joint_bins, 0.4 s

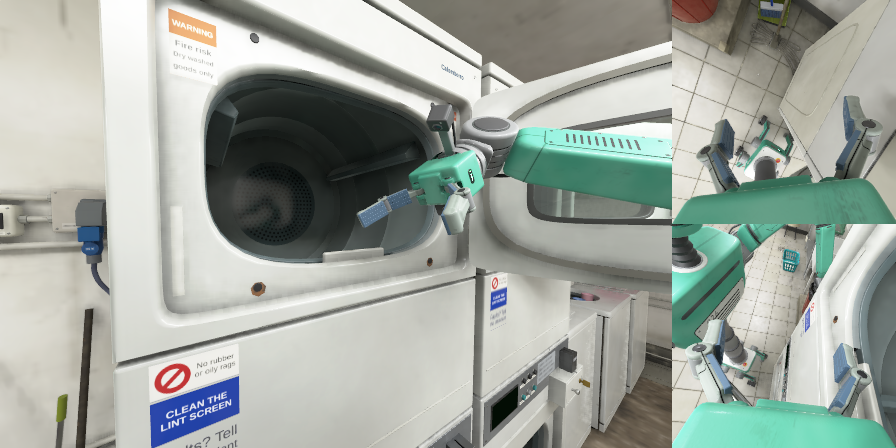R joints 151 51 63 98 -3 -74 122, 364 -171 1545, -18 83 -53, 98 22 0, 116. L joints 139 18 3 113 106 16 111, 527 361 1087, 33 7 -94, 76 -62 22, 116. Torso joints 481. Base. Head -17 2. Camera 131 -27 1554, 96 -29 -4, -29 -96 0

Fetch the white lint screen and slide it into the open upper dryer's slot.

done
